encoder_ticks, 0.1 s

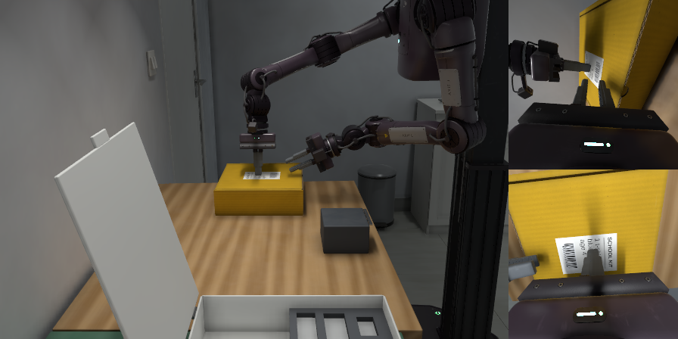R joints 67 3 -85 44 -70 -10 34, 559 5 95, -1 17 -99, 100 4 0, 0. L joints -13 1 -50 93 53 -13 -91, 455 4 117, 91 4 -41, -41 -2 -91, 20. Torso joints 842. Base. Camera 381 1472 554, 12 -95 -29, -99 -12 -3
2814,2086,1078,2550,1256,1936,2434,0,1897,2057,1474,3108,2651,1905,1009,20,842,0,0,2048

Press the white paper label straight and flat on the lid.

2812,2082,1075,2541,1260,1938,2430,0,1862,2082,1457,3168,2673,1906,986,25,841,0,0,2048
